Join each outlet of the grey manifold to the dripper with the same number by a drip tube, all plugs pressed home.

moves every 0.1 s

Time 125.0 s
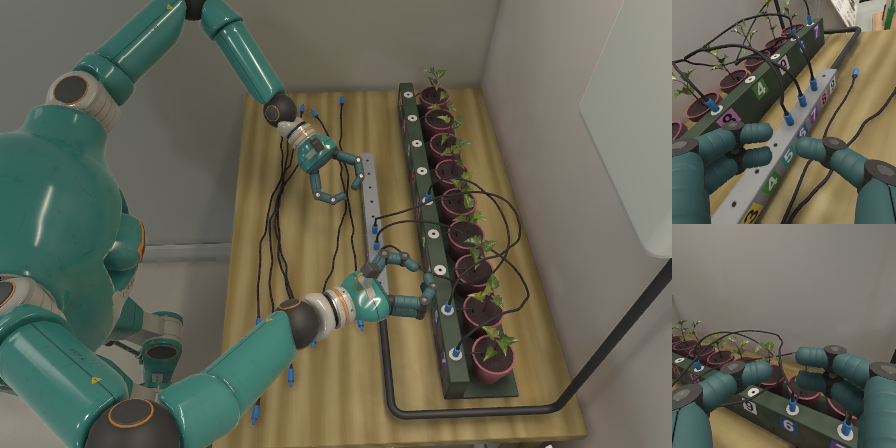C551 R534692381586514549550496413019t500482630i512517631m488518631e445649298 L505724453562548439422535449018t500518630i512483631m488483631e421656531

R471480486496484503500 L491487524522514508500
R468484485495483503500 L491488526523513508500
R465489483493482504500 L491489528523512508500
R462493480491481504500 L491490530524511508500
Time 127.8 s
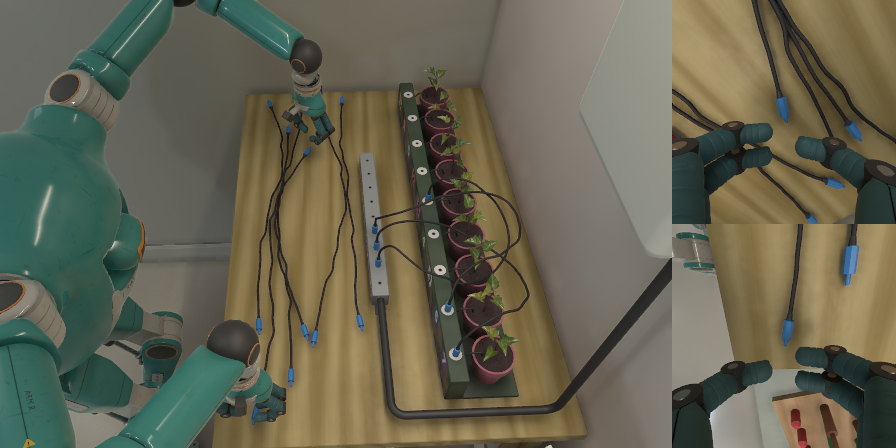C551 R462739340497600495600503505018t500481630i512517631m488517631e429655282 L482738513500600505424497565018t500518630i512483631m488483631e417650532

R501507512 L494506490501497499500
R502511514 L493512488501495499500
R502515514501501501500 L493515488500495500500
R501516510 L494517491500495500500
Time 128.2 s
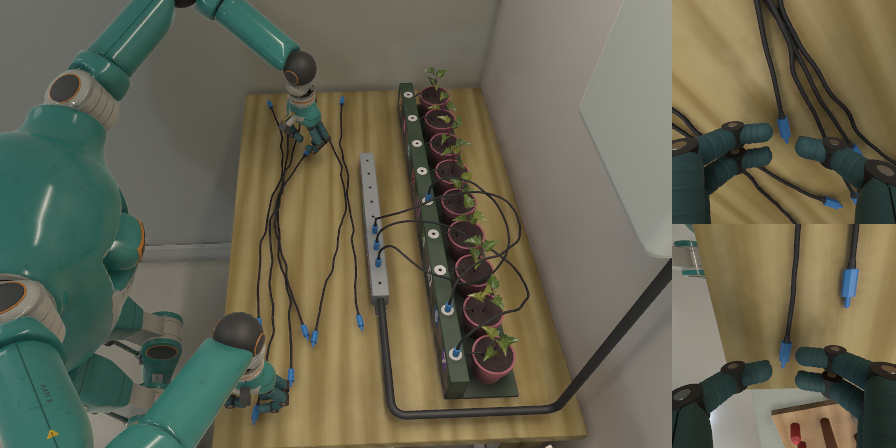C551 R462744346496600496600504504018t500481630i512517631m488517631e435657286 L479743508500600506420496560018t500518630i512483631m488483631e417651532

R500515505 L497516496500496500500
R500515502 L498515498
R500514501 L500514499e506502497
R500512500 L500512500e505500497
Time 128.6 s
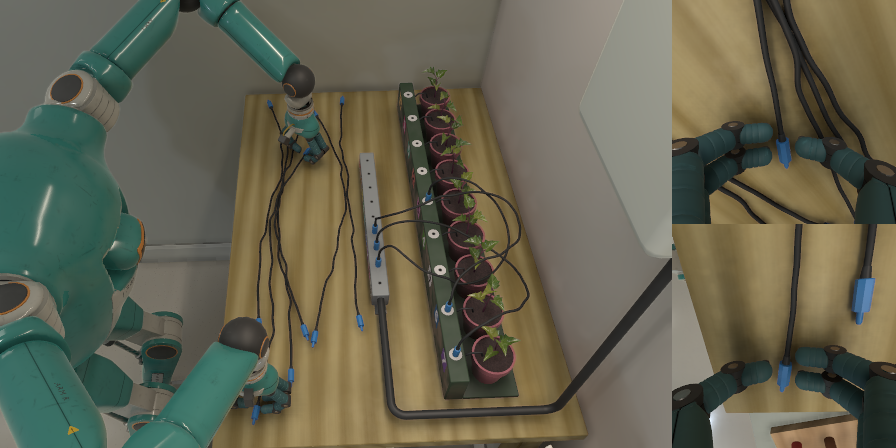C551 R462750347496600496600504503018t500481630i512517631m488517631e439660288 L478749507500600506418496557018t500518630i512483631m488483631e420653531

R500510500 L500509500
R500506500 L500506501
hold
Rm500501500 L499503501
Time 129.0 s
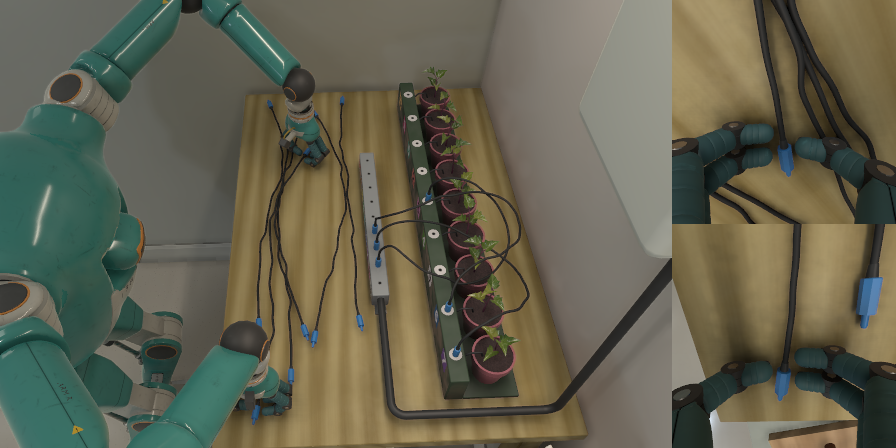C551 R463752347497600496600503503018t500482629i512517629m488516630e439660288 L478751506500600506418497557017t500518629i512483629m488483630e421653530

Li500499502
Rt500504500i500497501m500496500 Lt500496500i500503501m500504500
Rt500505500
Ri500496501 Lt500496500i500504501m500505500
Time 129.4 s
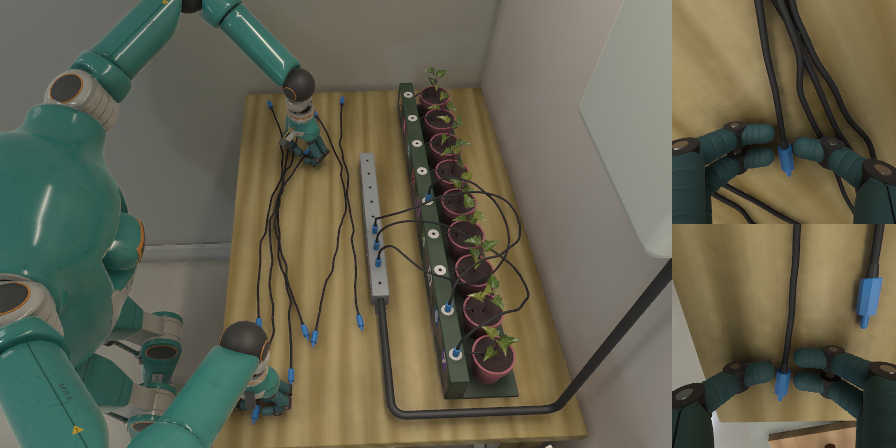C551 R463752347497600496600503503015t500483629i512516629m488515630e439660288 L478751506500600506418497557015t500516629i512484629m488484630e421653530

Rt500503501i500497502m500496501 Lt500497500i500504501m500504500
Rt500503501i500497502m500496501 Lt500497500m500504500
Rt500498500i500497501m500500501 Lt500502500i500503501
Rt500505497i500496499m500496498 Lt500495497i500503499m500505498
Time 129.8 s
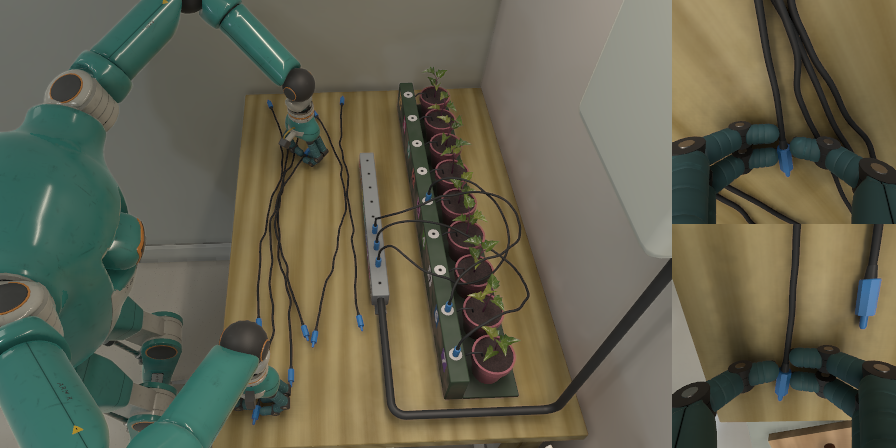C551 R463752347497600496600503503008t500487630i512512630m488512631e439660288 L478751506500600506418497557008t500514629i512488630m488489630e421653530

Rt500511493i500491496m500490495 Lt500489493i500508496m500509495
R498502499t500516490i500489494m500487493 L499502501t500484490i500511494m500512493
R498498499t500513492m500488494 L499498501t500486491
R498493499i500491496 L499493501t500488493i500509496
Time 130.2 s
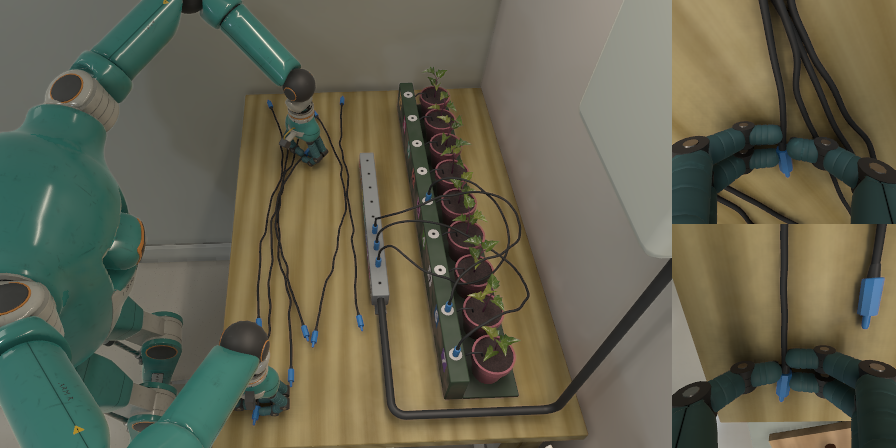C551 R463752347496600496600504503004t500489628i512509629m488511630e439660288 L478751507500600506418497557003t500511627i512491628m488490630e421653530

R500487500t500511494i500492497m500489495 L500487500i500508497m500511495
R500483500t500510494i500493497m500490495 L500483500t500490494i500507497
R500478500t500507496i500495498m500492497 L500477500t500492496i500505498m500509496
R500475500t500504498i500498499m500495498e493487499 L500475500t500496498i500502499m500506497
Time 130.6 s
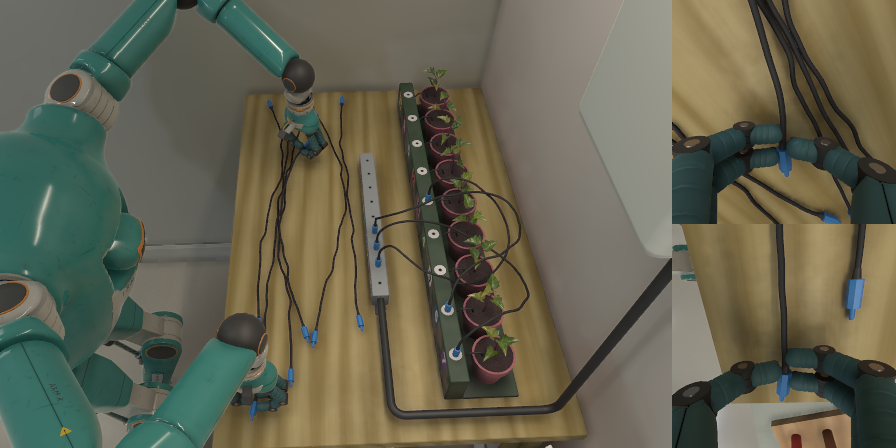C551 R462746347496600496600504503004t500489628i512509629m488511630e437658287 L478745507500600506418497557004t500511628i512491629m488489630e418651531

R499483500t500503499m500495499 L500483500t500497499i500501500m500505498
Rt500503499i500499499m500495498 Lt500497499
Rm500496498
Rt500503498i500498499 Lm500504498
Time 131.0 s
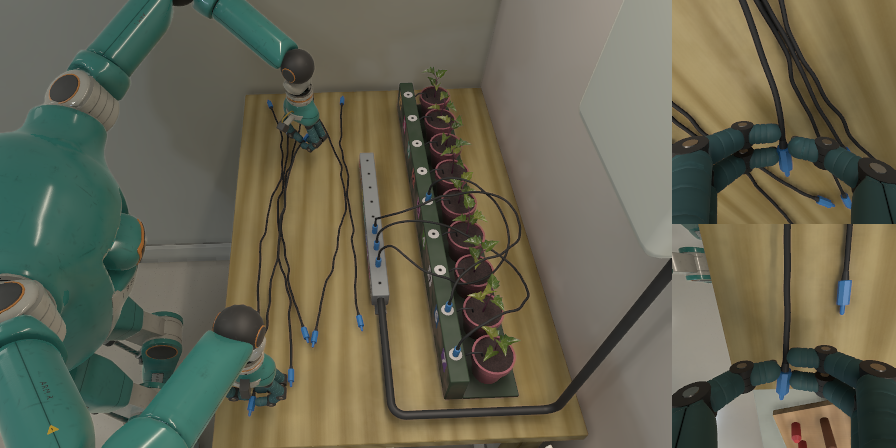C551 R462740347496600496600504503006t500488629i512511630m488511631e435655286 L478739507500600506418497557006t500512629i512490630m488489631e416650532

hold
Lt500497498
Li500502499
hold
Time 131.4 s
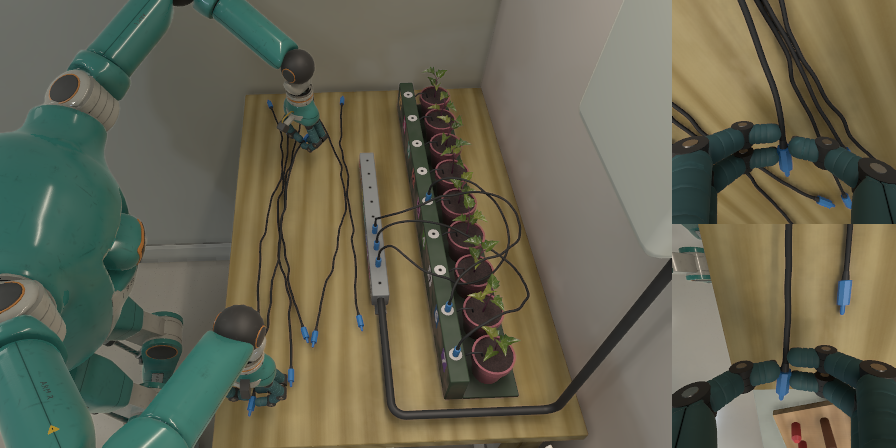C551 R462740347496600496600504503006t500488629i512511630m488511631e435655286 L478739507500600506418496557006t500512629i512490630m488489631e416650532

hold
hold
hold
hold
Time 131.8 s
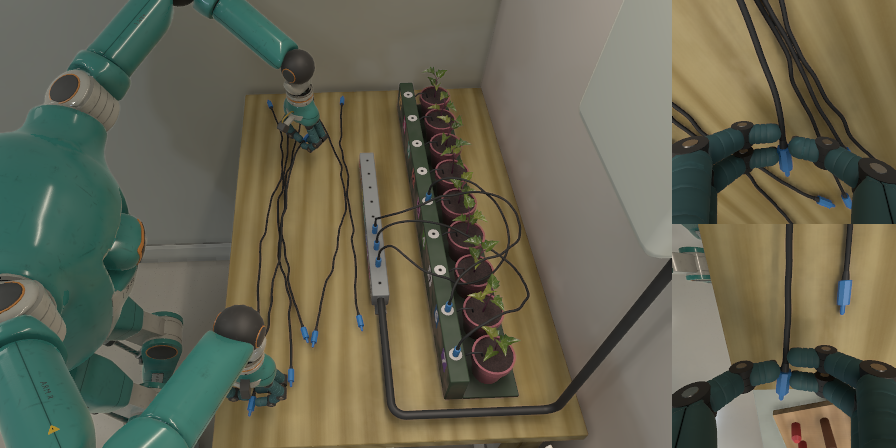C551 R462740347496600496600504503006t500488629i512511630m488511631e435655286 L478739507500600506418496557006t500512629i512490630m488489631e416650532

hold
R507492500503502500500 L504493500499495501500
R514484500507505501500 L510485501497489502500
R521476500511507502500 L515476501495484502500e507492493
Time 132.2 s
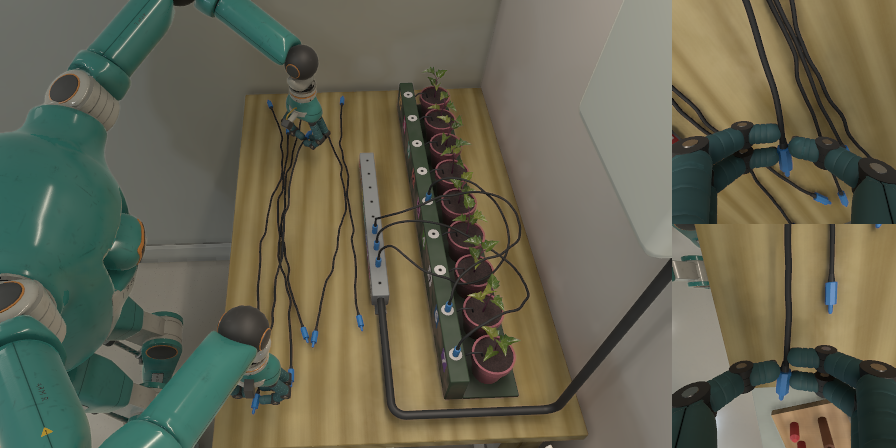C551 R464738348496600499600504501006t500488629i512511630m488511631e433654285 L479737507499600505415496553006t500512629i512490630m488489631e417649531

R525471501514508503500 L518471501494480503500
R529466502516509504500 L521466500494477503500
R530464504517510504500 L523465500493476503500
R529464506518511504500 L525463500493475503500
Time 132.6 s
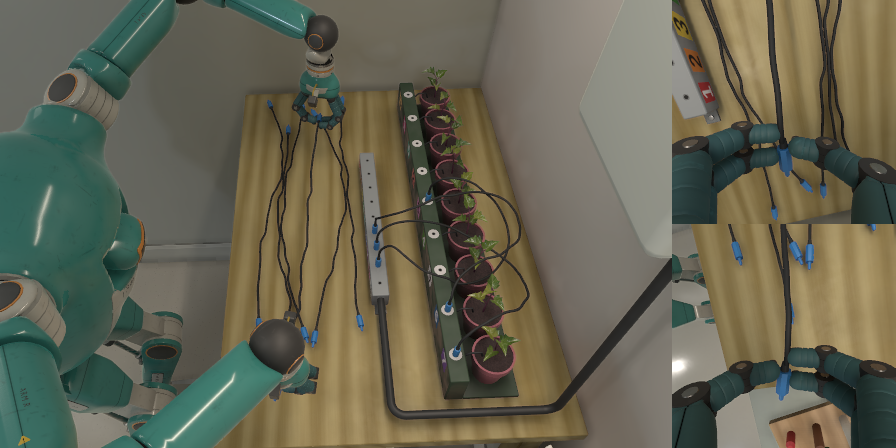C551 R476725349492597522599510490006t500488629i512511630m488511631e430653283 L487724507495600495403496524006t500512629i512490630m488489631e421646527

R527465507518512504500 L524464500493475503500
R527465508519512503500 L524464499492475501500
R526466511519512503500 L524465498492475500500e512492487
R524467514519513504500 L525465498493475500500
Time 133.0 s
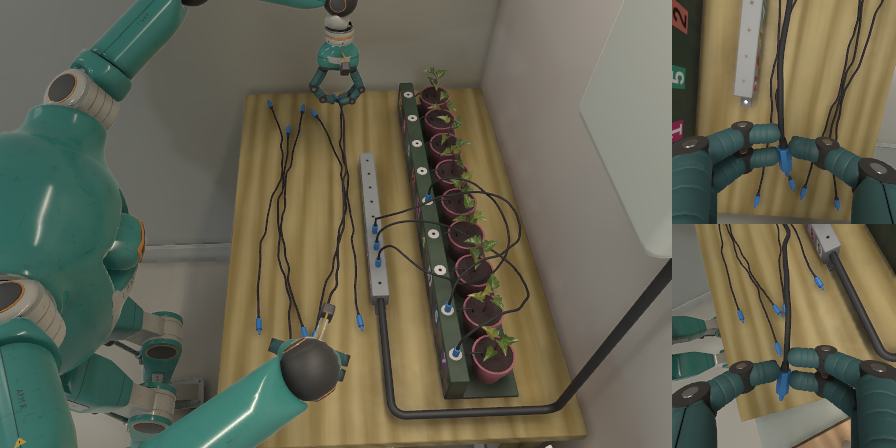C551 R490707354494585552594522475006t500488629i512511630m488511631e430653283 L499706506497598479402493482006t500512629i512490630m488489631e427644522

R523468516519513504500e504499503 L526464497493475499500t500496498
R522470519520513504500e504499503 L525466497492475498500
R521471523520513504500 L526467496492475497500i500503499m500505498
R519473527520514504500t500504498i500497499m500495498 L527469495492475497500
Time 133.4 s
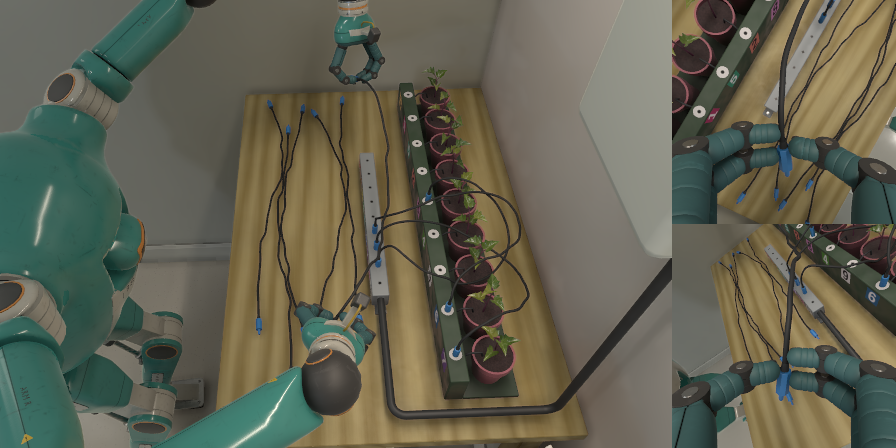C551 R500693363502566575586537465006t500488629i512511630m488511631e432653284 L511690504510595469415491447006t500512629i512490630m488489631e431642516

R518474530520514504500 L527470495492476496500t500495498
R517477536520514503500 L527473495492476493500
R516481542520515503500t500505497i500496498m500494497 L528476495491477491500
R515486547519515503500t500506497 L528482495490478490500t500496498
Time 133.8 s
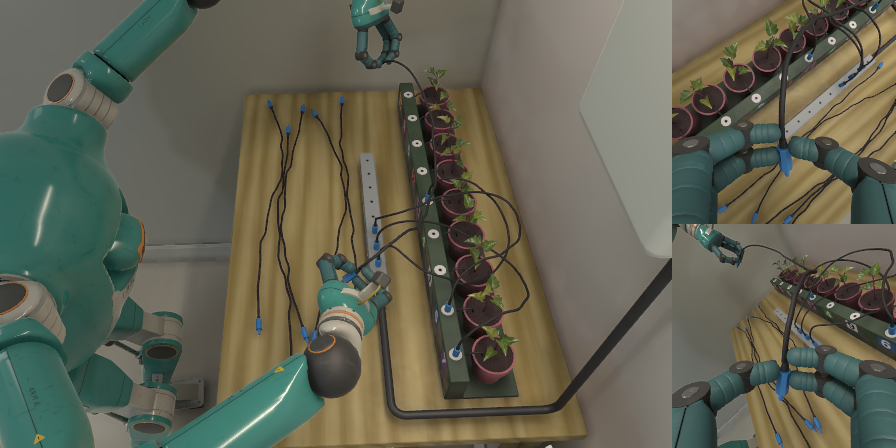C551 R508682378518541589576552461005t500488629i512511631m488511631e435655286 L524678501530588464439489422005t500512629i512490631m488489631e433640513

R515492553518515502500e517506512 L528487495490479488500
R513500556515515500500i500496498 L526495496490481486500
R511507558512515499500 L524502497490483484500t500495497i500503498
R509515559509515498500 L521511497491486483500m500506497
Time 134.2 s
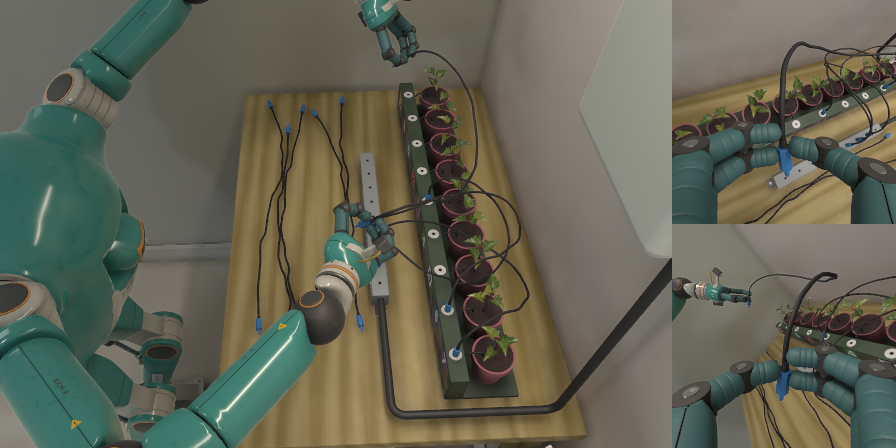C551 R514680399535523591567562458005t500488629i512510631m488511631e445659293 L535675499554576464459486410005t500512629i512490631m488489631e428641519

R509521558504515496500t500505497 L518519497491489482500i500504498
R507528555499515494500e533504546 L515527498492492481500
R505533552495517493500e532501555 L512530499494493481500
R504539546491519492500e529498563 L509534499497494482500
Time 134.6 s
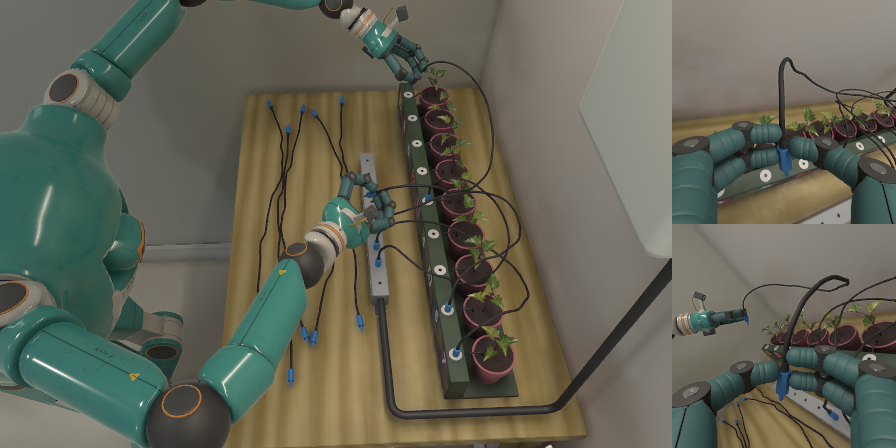C551 R519693426559517579558558443005t500488629i512510630m488511631e459662313 L544685498579551466470484406005t500512629i512490630m488489631e423648526

R503539541488520491500e524498568 L507535499499495483500t500496498i500502499m500505498
R503537533485521491500e518502571 L505533500500495484500t500498499i500501499m500504498
R501535527484521491500e512507570 L504532499502495486500
R500532522484520491500e505509569 L503529499504496488500
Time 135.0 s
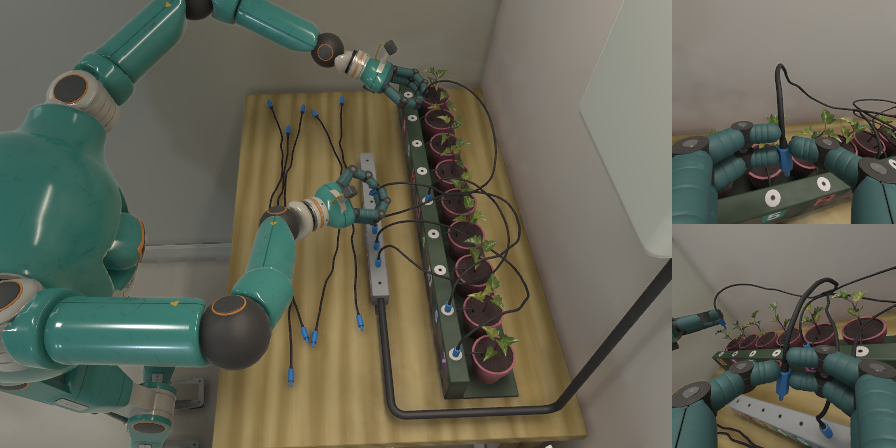C551 R521709441582522553543537418005t500488629i512510630m488511631e467663343 L546700498591531472474490404006t500512629i512489631m488489631e424657529

R500528518484520492500e499512568 L502525499504496489500
R501525516484521492500e494517564 L501522499505496489500
R500527513484520492500 L500525498506496491500t500497498
R500522511484519492500 L501519499506496491500
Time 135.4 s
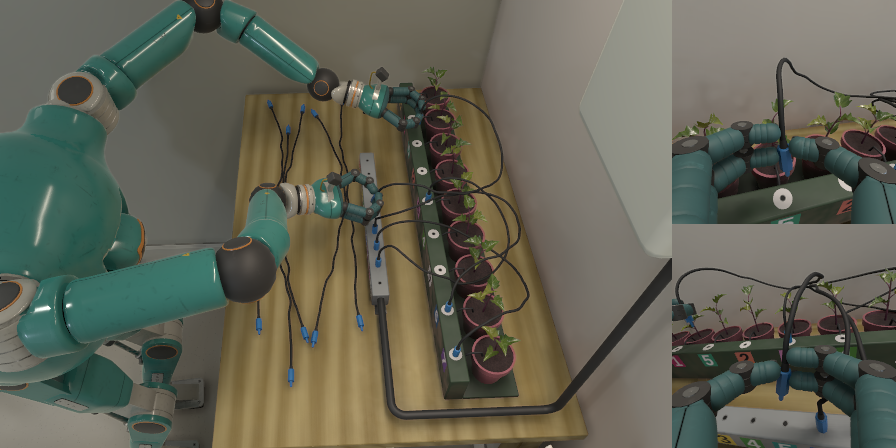C551 R521721447596520521519511402005t500488629i512510630m488511631e465670371 L547710497596518480479501402006t500513629i512489630m488489631e428664528

R499519510485518493500 L500516498506496492500
R499516508488516494500 L500515499505496494500
R500513506490513495500 L500511499504497495500t500496499
R500510503492509497500 L500508499503498496500i500503499
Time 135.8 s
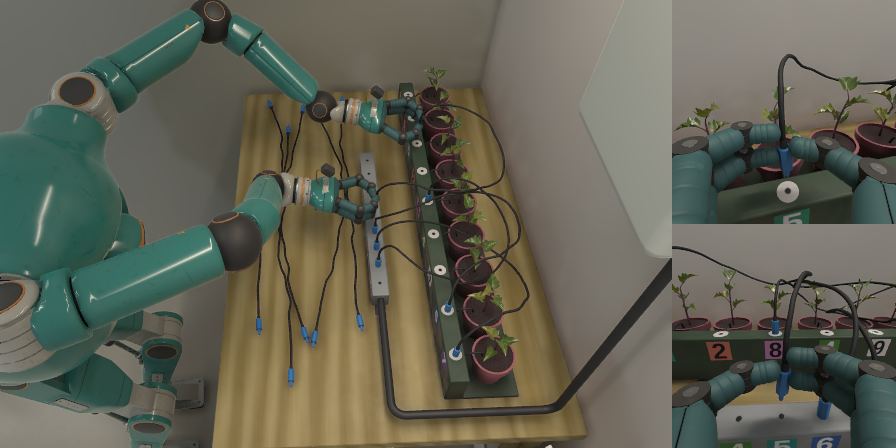C551 R521728450599512494496490401005t500488629i512510630m488511631e457681390 L547716497599510486485511402006t500512629i512489630m488489631e431669526

R500506502495506498500 L500505500502498497500
R500503501498504498500 L500503500
R499501501499501499500 L500502500501500500500
R500500500
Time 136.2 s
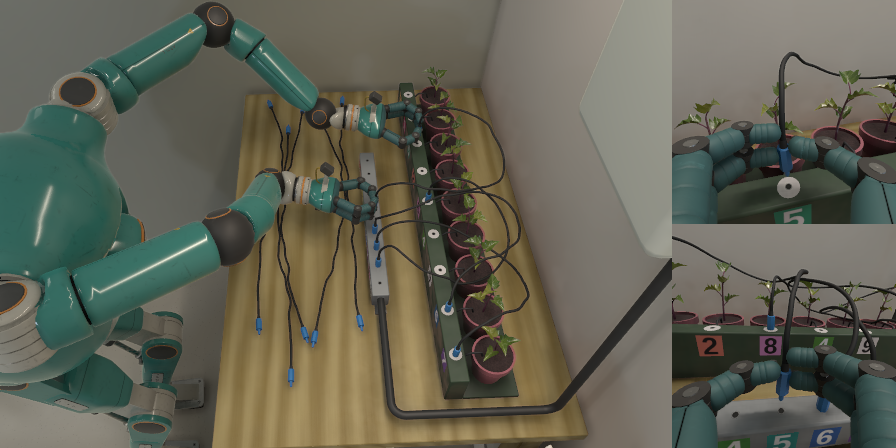C551 R521729450599509487489486402005t500488629i512510630m488511631e453685394 L547718497599507488487513402006t500512630i512490631m488489631e432670526

Lt500497498i500502499
hold
R499503500499500498500 L499502500499500496500
R497505500499500497500 L498505500499500493500
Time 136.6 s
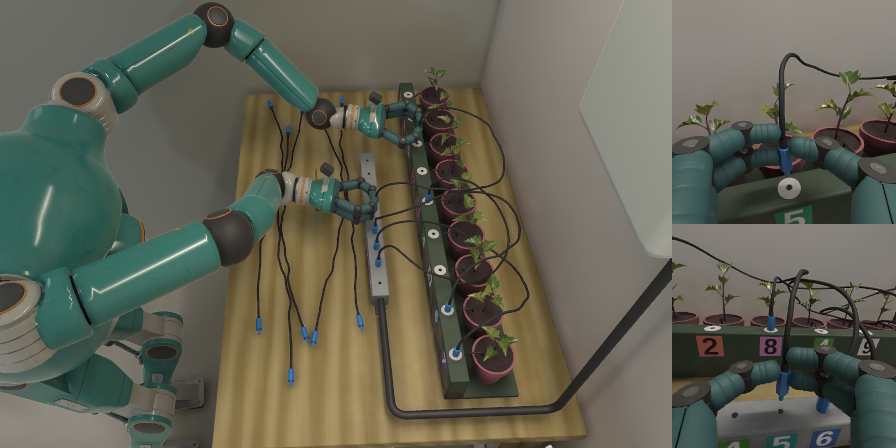C551 R521730450599508488489485402005t500488629i512510630m488511631e453686394 L547718497599505488487513402006t500512630i512490631m488489631e432671526

R498507500499500498500 L499508500
R500507500 L500507500
R501507500 L501507499
R502505500t500506497m500493497 L502505499t500496498
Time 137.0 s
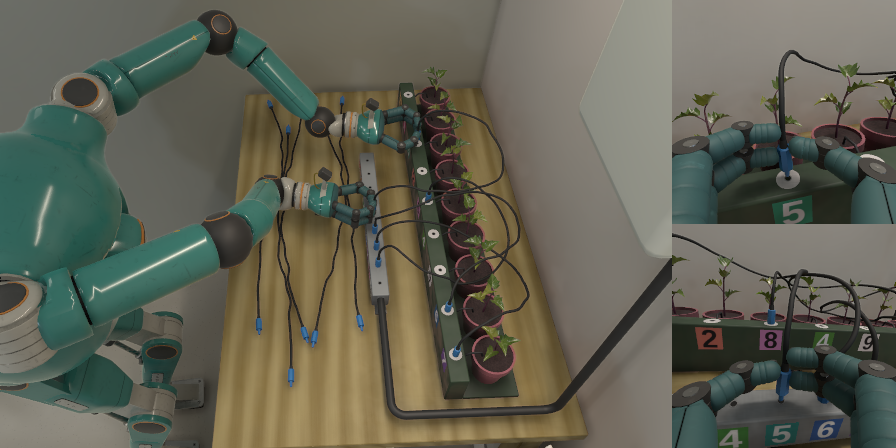C551 R520733450599506488489484402005t500488629i512510630m488511631e452689395 L547721497599502488488513402006t500512630i512490631m488489631e433675525

R503504500t500511493i500492495m500489494 L502504500t500494497i500504498m500506497
R502504500t500516489i500487492m500485491 L502504500t500492496i500506497m500508496
R500507500 L500507500
R498510500500500500500 L498510500t500491495i500507496m500509495
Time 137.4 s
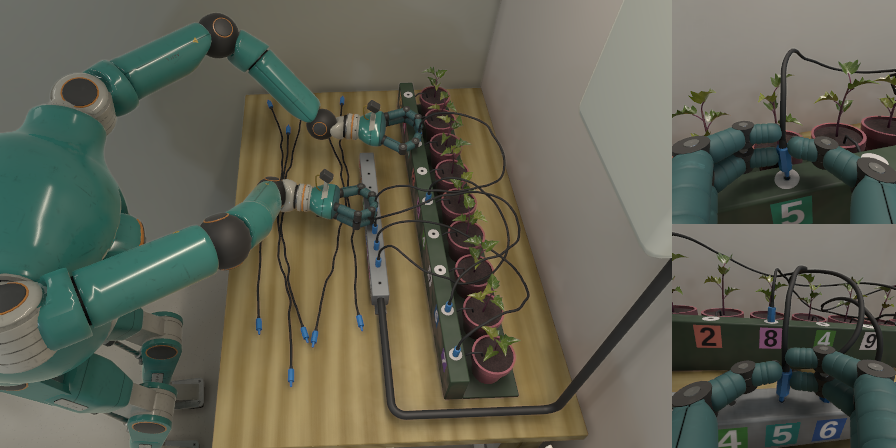C551 R521734450599505488489485402003t500490628i512509630m488511631e452690396 L548722497599501488488514402005t500512629i512490631m488489631e434676524

Rt500515490 L498511501t500490494i500508496m500510495
R500507500 Lt500489493i500509495m500512494
L500510500t500487491i500510494m500513492
Lt500486491i500511494m500514492
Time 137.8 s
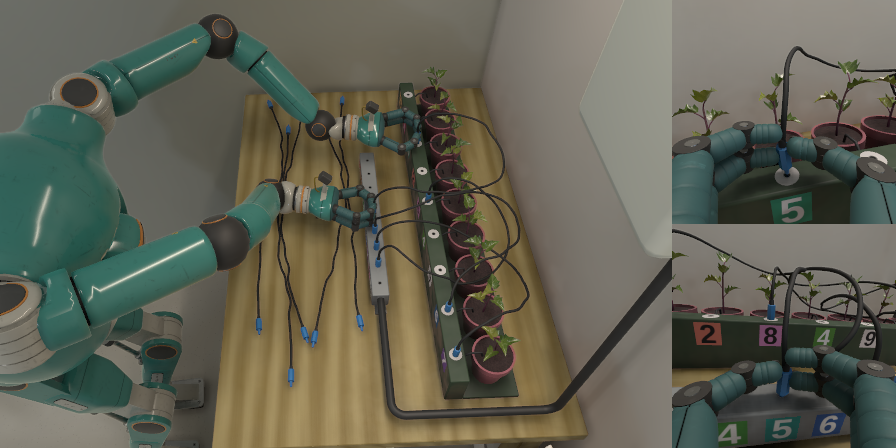C551 R521735450599504488489485402003t500490629i512509630m488511631e451691396 L547722497599500488488514402003t500511629i512491630m488489631e434677524

Lt500485490i500512493m500516491
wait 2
Lt500485490
L501508500
L501502500
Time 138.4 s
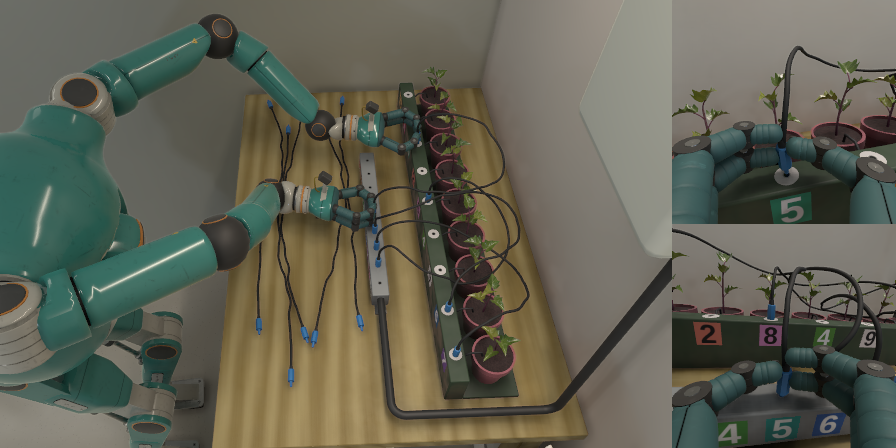C551 R521735450599505488489485402003t500490629i512509630m488511631e451691396 L547722497599500488488514402003t500510629i512491630m488489631e434677524

L500497500
L498496501
L497497501
L499502500t500488493i500509495m500513493
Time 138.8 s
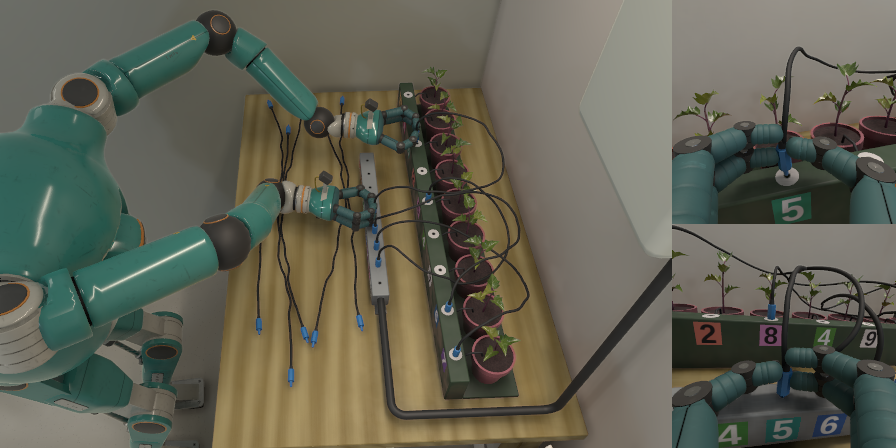C551 R521735450599505488489485402003t500490628i512509630m488511631e451691396 L546721497599502488488513402003t500510629i512491630m488489631e432675526

L502504500t500489494i500508496m500512494
L503504500t500489493
L502505500
L500508500
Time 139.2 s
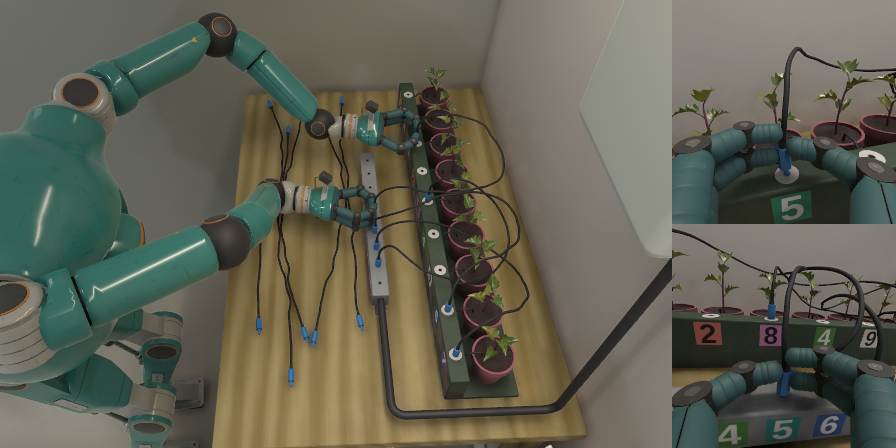C551 R521735450599505488489485402003t500490628i512509630m488511631e451691396 L547722497599501488488513402003t500511629i512491630m488489632e433677525

L499510500i500509495m500513493
L499509500500500500500t500487491i500511494m500514492
Lt500485490i500512493m500515491
Lt500484489i500513492m500516490
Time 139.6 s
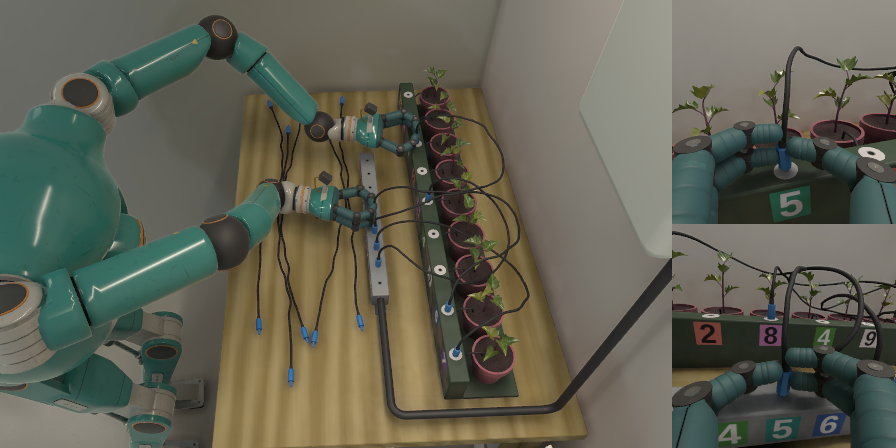C551 R521735450599505488489485402003t500490629i512509630m488511631e451691396 L546723497599500488488513402003t500510629i512491630m488489632e433678525

hold
L500508501
R500507500 L501509501
R500510500 L502511501
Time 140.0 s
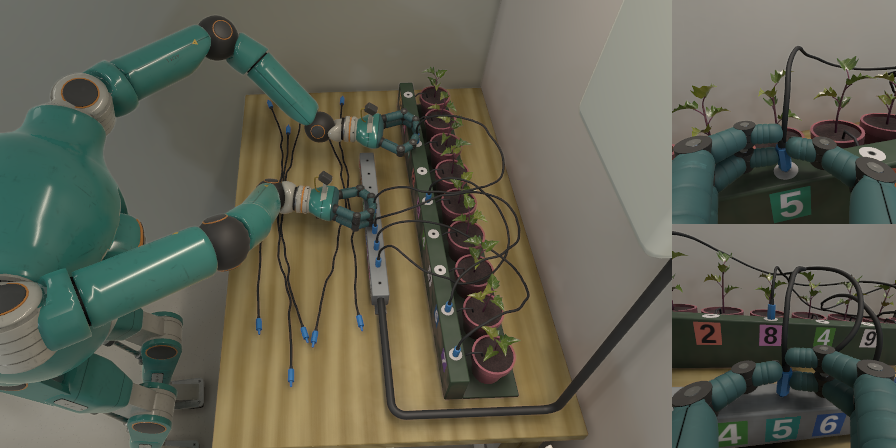C551 R521735450599504488489485402003t500490629i512509630m488511631e451691396 L547723497599500488488514402003t500510629i512491630m488489631e433678525

R500514500 L502516501
R500518501 L501519500
R500519501 L501520500
R500517500 L501521501
